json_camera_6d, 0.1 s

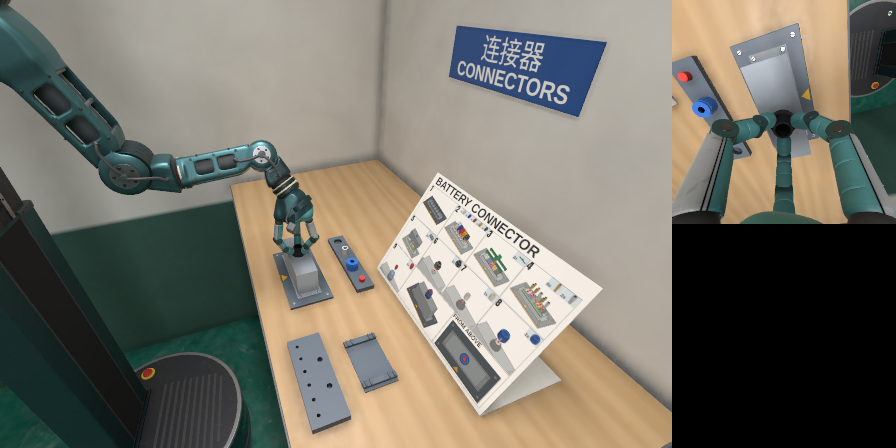R -98 57 862, 2 82 57, -90 -24 37, 22, tips 0 -20 153, 16 9 153, -17 10 152. Base. Camera 1432, -2 -83 -56
{"arm": {"position": [-0.098, 0.057, 0.862], "rotation": [-0.438, 0.516, -0.736, -0.899, -0.236, 0.369], "gripper": 0.022, "thumb": [0.000, -0.020, 0.153], "index": [0.016, 0.009, 0.153], "middle": [-0.017, 0.010, 0.152]}, "base": [0.000, 0.000, 0.000]}

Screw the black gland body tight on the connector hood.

{"arm": {"position": [-0.098, 0.058, 0.864], "rotation": [-0.819, 0.332, -0.468, -0.574, -0.455, 0.681], "gripper": 0.005, "thumb": [0.000, -0.004, 0.145], "index": [0.000, 0.000, 0.143], "middle": [0.001, 0.000, 0.142]}, "base": [0.000, 0.000, 0.000]}
